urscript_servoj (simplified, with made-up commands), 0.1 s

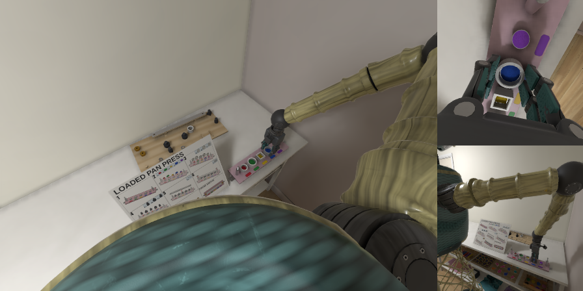R joints 118 61 15 114 -99 -39 -58, 548 -473 46, 1 0 -100, -96 -28 -1, 45. Torso joints 834. Base. Head -20 54. Camera 118 -26 853, 55 -20 -81, -34 -94 0
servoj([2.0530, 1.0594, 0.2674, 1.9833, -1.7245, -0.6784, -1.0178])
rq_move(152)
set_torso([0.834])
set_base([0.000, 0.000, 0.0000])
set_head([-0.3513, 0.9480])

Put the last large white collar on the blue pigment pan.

servoj([2.0507, 1.0597, 0.2671, 1.9830, -1.7264, -0.6763, -1.0169])
rq_move(129)
set_base([0.000, 0.000, -0.0001])
set_head([-0.3527, 0.9471])
